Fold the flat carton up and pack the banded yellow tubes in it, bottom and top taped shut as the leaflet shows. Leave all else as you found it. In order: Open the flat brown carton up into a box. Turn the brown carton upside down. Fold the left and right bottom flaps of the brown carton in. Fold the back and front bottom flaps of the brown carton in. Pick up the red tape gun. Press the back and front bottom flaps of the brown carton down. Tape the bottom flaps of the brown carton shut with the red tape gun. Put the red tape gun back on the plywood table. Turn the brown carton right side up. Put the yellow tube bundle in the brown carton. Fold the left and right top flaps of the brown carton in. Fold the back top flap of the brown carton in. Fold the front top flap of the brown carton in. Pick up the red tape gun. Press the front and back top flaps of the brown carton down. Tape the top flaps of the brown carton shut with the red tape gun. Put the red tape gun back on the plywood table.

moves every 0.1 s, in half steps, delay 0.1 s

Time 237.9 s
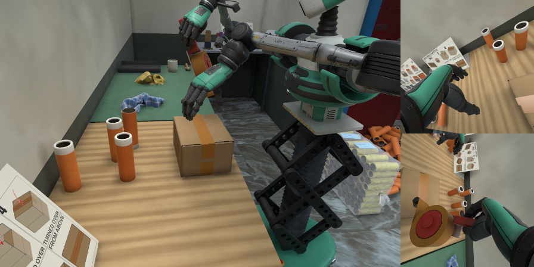C528 R492546520473595517453503412016t510532623i522562625m504565625r488557619l472560609e542544598 L504575424500600500590500544088t515505624i521402626m504402625r487401622l472401605e591530379

R473518543484554490500
R469522547484556492500t504539480r501497499
R469524547484556492500
R471526547486556494500
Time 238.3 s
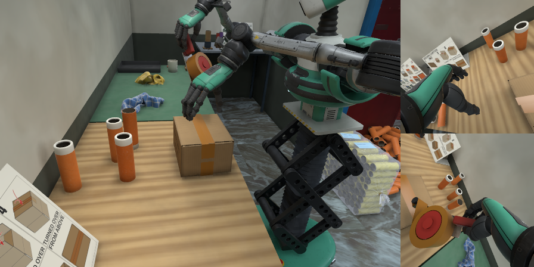C528 R488549528487598512423498436016t510532624i522561625m505565625r487556619l472560609e546546602 L504575424500600500590500544088t515505624i521402626m504402625r487401622l472401605e591530379

R471526547486556494500t505539480
R471524547486556494500
R469524549486556494500t506539480m499489496
R469524549484556494500e508502508
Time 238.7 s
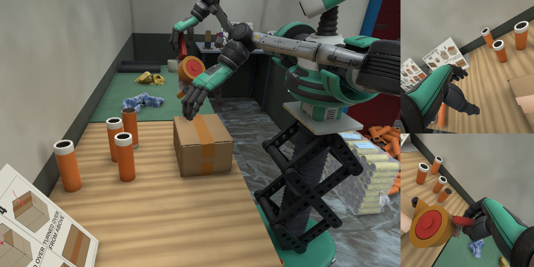C528 R481556537495600505404497472016t511532624i523561625m505565625r488556619l472560609e549548605 L504575424500600500590500544088t515505624i521402626m504402625r487401622l472401605e591530379

R469526547484556494500t507539480e506502506
R471532543484556496500e504506504
R471542533484556498500e500512500
R468560519484556504500
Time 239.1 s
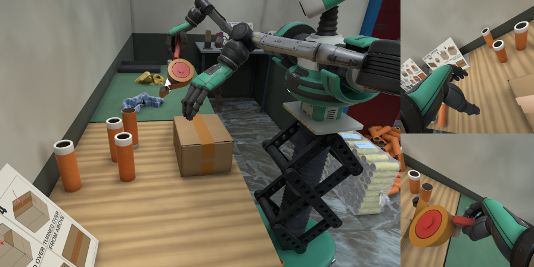C528 R475562547498600495401499513017t511532624i523562625m504565625r488556619l472560609e550549606 L504575424500600500590500544088t515505624i521402626m504402625r487401622l472401605e591530379

R466576503484556510500t508540480
R466588497486554512500
R466588495486554512500
R468588495484556514500
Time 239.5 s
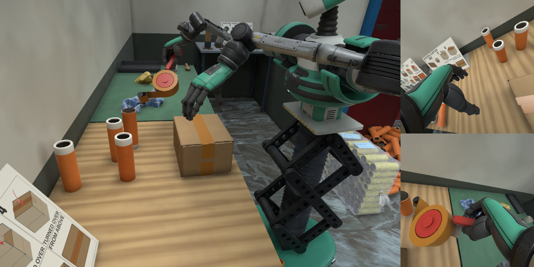C528 R468577549490599488414497551016t512532624i523562625m504565625r488556619l472560609e549555605 L504575424500600500590500544088t515505624i521402626m504402625r487401622l472401605e591530379

R468588495484556514500t508540479e479536468
R468588493484556514500e477536463
R466586493486554514500e477538457
R470586495488546512500t509540479i498481493e481540456
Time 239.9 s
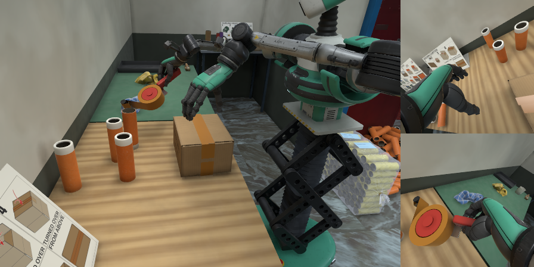C528 R460597548475596485441497581016t512532624i523562625m504565625r488556619l472560609e544563598 L504575424500600500590500544088t515505624i521402626m504402625r487401622l472401605e591530379

R476580495490534510500e487536464
R484576494494518506500e493532474
R490570496e500526484
R496566498e506524492
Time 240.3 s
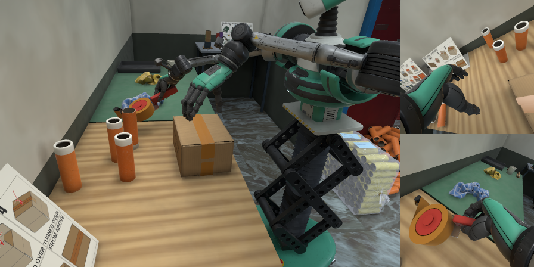C528 R454614547466593487463499593017t514532624i523563625m504565625r488556619l473560609e541570590 L503575424500600500590500544088t515505624i521402626m504402625r487401622l472401605e591530379

R504562502498500502500e508522498
R512558504t509539479i497480492e510522502
R516554506e514520508
R520552506e512518508
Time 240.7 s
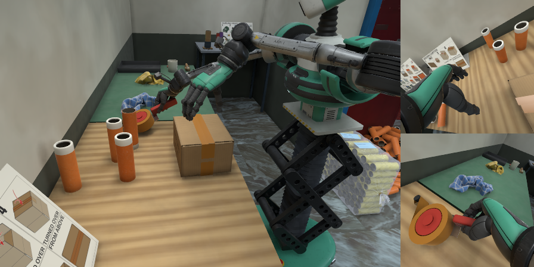C528 R454628547466593487464499593017t514532624i523563625m504565625r488556619l472560609e542575588 L504575424500600500590500544088t515505624i521402626m504402625r487401622l472401605e591530379

R518554506e510516506
R512548506t509539479r501494497l499500500
R510540506
R508530504
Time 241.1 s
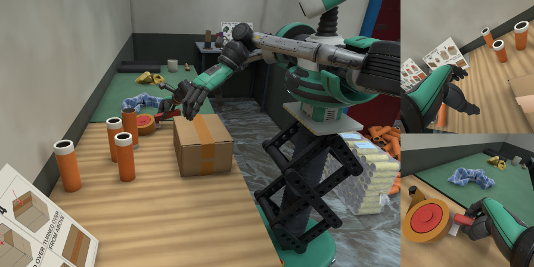C528 R457638548464592486463499593016t515533624i521564625m504565625r487559621l471562610e544579589 L504575424500600500590500544088t515505624i521402626m504402625r487401622l472401605e591530379

R506524502500502494500
R502514502t506537481i499477492r501490495l502498499
hold
hold
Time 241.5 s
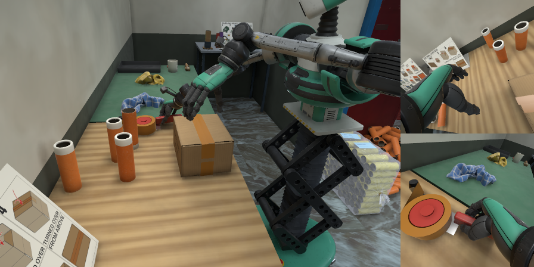C528 R458643548464592485463500593016t518534623i522565625m504565625r487560622l471562610e545580590 L504575424500600500590500544088t515505624i521402626m504402625r487401622l472401605e591530379

Rt504536481l502497499
hold
R500502500
R500502500502500498500t502529487i497483494m500492497r501493497l501499500
Rt500510497i499494498m500497499r500497499
Rt500499500i501500500m500501500r500501500l500501500
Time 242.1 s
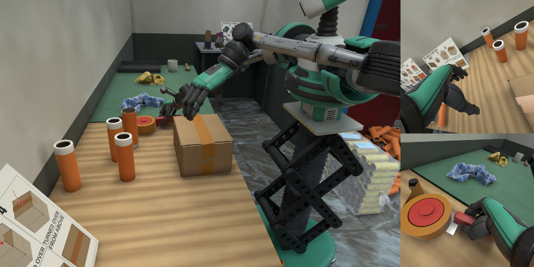C528 R459643548464592485463500593016t518534623i523565626m504564625r487560622l473561609e545580590 L504575424500600500590500544088t515505624i521402626m504402625r487401622l472401605e591530379

Rt500499500i501501500m500501500l500502500
Rt500499500i501502500m500502500r500502499l499503500
Rt500499500i500502500m500503500r500502499l500503500
Rt500497499i500504500m500504500r500503499l500504500
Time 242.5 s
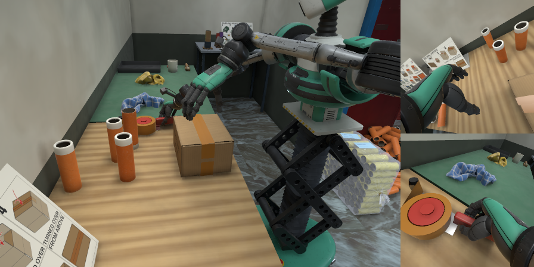C528 R459644548465593486463500593021t518530624i524567626m504566625r486563622l472563609e545581589 L504575424500600500590500544088t515505624i521402626m504402625r487401622l472401605e591530379

Ri500503500m500501500
Rt499495500i499502500m500501500r501505500l500506500
Rt498492501i499504500m500505500r501509500l500509500
Rt498493501i498504500m500505500l500508500
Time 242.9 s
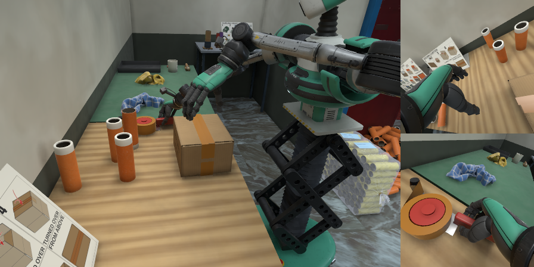C528 R459643548465593486463500593027t518527623i523570626m504568625r487566621l472568609e545580589 L504575424500600500590500544088t515505624i521402626m504402625r487401622l472401605e591530379

Rt498495501
Ri499501500
hold
Rt499498500i500502500m500502500r500502500l500503500
R500496502t499495500i500505500m500505500r500505500l500505500
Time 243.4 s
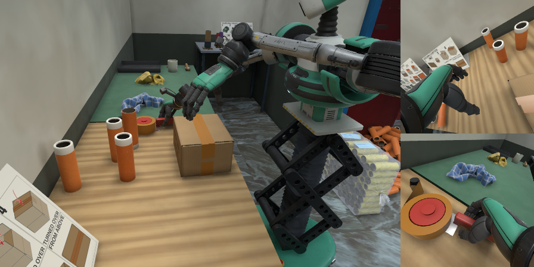C528 R459643548465593486463500593039t516520625i521574626m504573625r487574621l472576609e545580589 L504575424500600500590500544088t515505624i521402626m504402625r487401622l472401605e591530379

R502490502t500498500i500502500m500502500r500502500l500502500
R506470502t500496500i499503500m500504500r500504500l500504500
R510450502
R512436506i500502500l500502500
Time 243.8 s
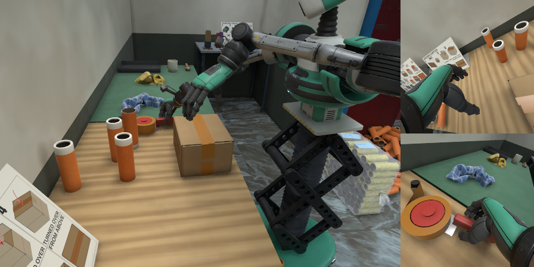C528 R459639548465593486463500593047t515516625i521578626m504578625r487578621l472581609e545580590 L504575424500600500590500544088t515505624i521402626m504402625r487401622l472401605e591530379

R512430506i500502500l500501500e500470520
R510420506t500497500i500503500m500502500r500502500l500502500
R506406502t500498500i500502500
R504396502t500494500i500505500m500506500r500506500l501503500
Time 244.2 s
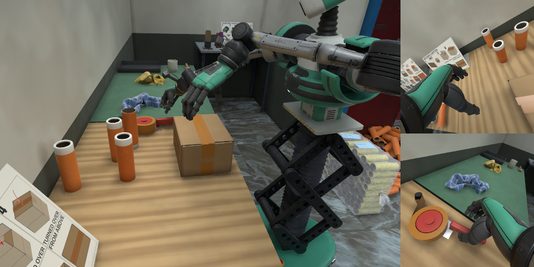C528 R462624549465593486463500593053t515513625i521581626m504580625r487581621l472583609e546574595 L504575424500600500590500544088t515505624i521402626m504402625r487401622l472401605e591530379

R502388500t500498500i500502500m500502500r500502500l500502500
R502386500t500493500i500507500m500507500r500507500l501504500e488460504
R502390500t500498500i500502500m500502500r500502500l500503500e486458500
R500408500t500494500i500506500m500506500r500506500l500506499
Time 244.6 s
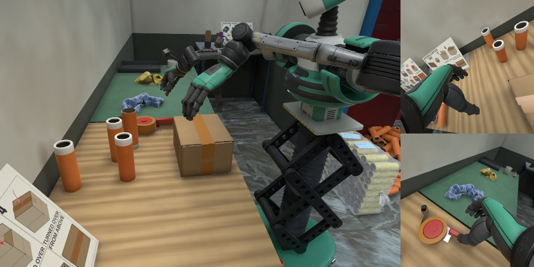C528 R462601549465593486463500593063t515508625i521586626m504586625r487587622l473587609e544567597 L504575424500600500590500544088t515505624i521402626m504402625r487401622l472401605e591530379

R500434500m500504500
R500464500t500496500
hold
hold
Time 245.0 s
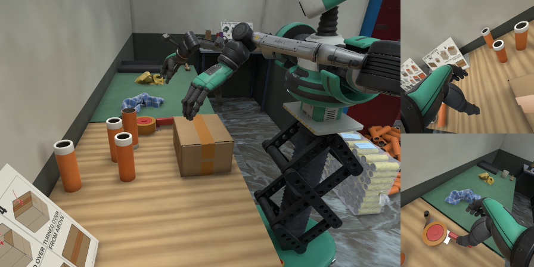C528 R462589549465593486463500593072t515503625i521590626m504590625r487591622l472592608e543562596 L504575424500600500590500544088t515505624i521402626m504402625r487401622l472401605e591530379

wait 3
R500500500
R498500500
hold
R500500500
hold
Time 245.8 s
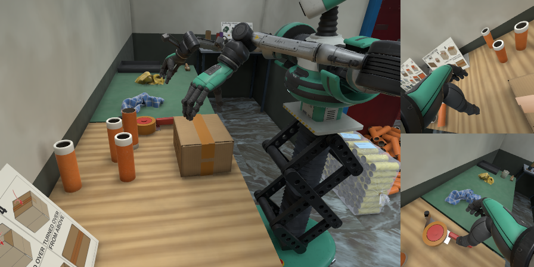C528 R462589549465593486463500593073t515503625i521590626m504590625r487591621l472592608e542562596 L504575424500600500590500544088t515505624i521402626m504402625r487401622l472401605e591530379

hold
hold
hold
hold
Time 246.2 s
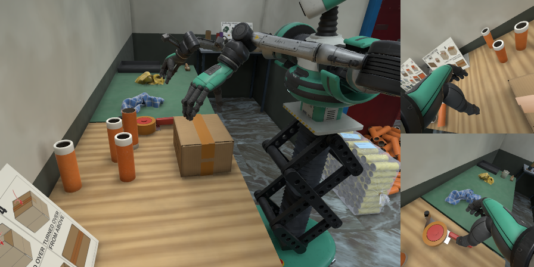C528 R462589549465593486463500593073t515503625i521590626m504590625r487591621l472592608e542562596 L504575424500600500590500544088t515505624i521402626m504402625r487401622l472401605e591530379

hold
hold
hold
hold
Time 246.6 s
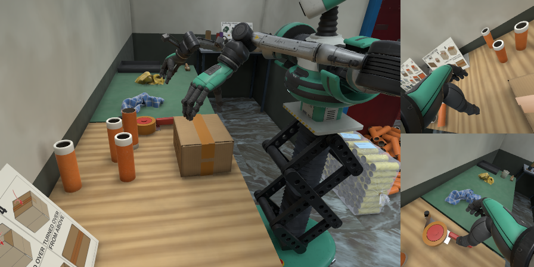C528 R462589549465593486463500593073t515503625i521590626m504590625r487591621l472592608e542562596 L504575424500600500590500544088t515505624i521402626m504402625r487401622l472401605e591530379

done
